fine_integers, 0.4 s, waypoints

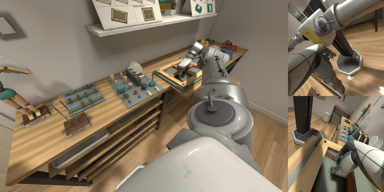R 448 -720 32, -14 4 -99, 16 99 2, 12, tips 15 31 134, 17 72 136, 7 47 79, -11 43 71. L 306 361 218, 0 0 -100, 71 71 0, 104, tips 9 10 133, 25 -112 135, 6 -113 135, -11 -113 131. Base. Head -38 46. Camera 117 -51 501, 54 -43 -72, -62 -78 0
44808,-72033,3189,-2321,-29919,-449,1194,1540,3114,13377,1653,7161,13570,697,4696,7921,-1109,4305,7120,30637,36079,21837,12053,28994,40,10370,876,999,13307,2487,-11244,13485,649,-11259,13531,-1133,-11320,13130,0,0,0,-6685,8001

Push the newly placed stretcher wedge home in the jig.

45313,-71822,3290,-1447,-29708,-79,1338,1534,2995,13409,1634,7151,13562,692,4701,7994,-1109,4305,7131,30624,36026,21853,12053,28993,40,10370,876,999,13307,2487,-11244,13485,649,-11259,13531,-1133,-11320,13130,-2,5,5,-6681,8001
